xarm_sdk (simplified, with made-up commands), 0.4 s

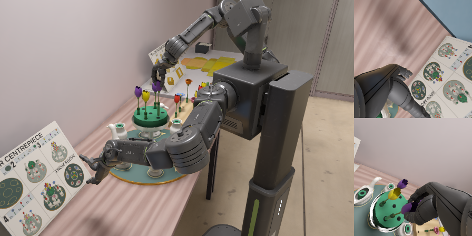R 413 114 353, 0 0 -100, 99 -13 0, 19, tips 13 22 105, 20 53 106, 5 54 105, -9 36 49, -18 35 44. L 359 543 166, 96 17 -22, 21 3 98, 81, tips 13 12 103, 17 -91 104, 4 -92 105, -11 -92 102, -23 -90 84. Base. Camera -456 1015 864, 57 -67 -48, -75 -66 3
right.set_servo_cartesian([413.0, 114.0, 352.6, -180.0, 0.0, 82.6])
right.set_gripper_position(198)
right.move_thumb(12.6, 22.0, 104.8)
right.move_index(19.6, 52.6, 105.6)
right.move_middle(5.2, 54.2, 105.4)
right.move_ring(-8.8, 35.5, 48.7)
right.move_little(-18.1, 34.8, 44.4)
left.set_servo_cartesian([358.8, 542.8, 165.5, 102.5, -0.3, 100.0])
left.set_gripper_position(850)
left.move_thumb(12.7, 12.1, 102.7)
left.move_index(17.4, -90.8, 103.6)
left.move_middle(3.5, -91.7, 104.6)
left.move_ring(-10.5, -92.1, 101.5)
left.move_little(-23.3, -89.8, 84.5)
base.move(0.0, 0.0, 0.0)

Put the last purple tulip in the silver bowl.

right.set_servo_cartesian([418.3, 112.1, 348.7, -179.8, 0.8, 82.7])
right.set_gripper_position(43)
right.move_thumb(12.8, 28.6, 103.5)
right.move_index(19.2, 49.6, 104.8)
right.move_middle(5.0, 50.9, 104.3)
right.move_ring(-9.0, 35.7, 48.4)
right.move_little(-17.7, 34.8, 44.4)
left.set_servo_cartesian([358.7, 542.7, 165.7, 102.4, -0.3, 100.0])
left.move_thumb(12.8, 12.2, 102.8)
left.move_index(17.4, -90.8, 103.7)
left.move_middle(3.6, -91.0, 104.5)
left.move_ring(-10.5, -92.2, 101.5)
left.move_little(-23.4, -89.7, 84.6)
base.move(0.1, 0.0, 0.0)
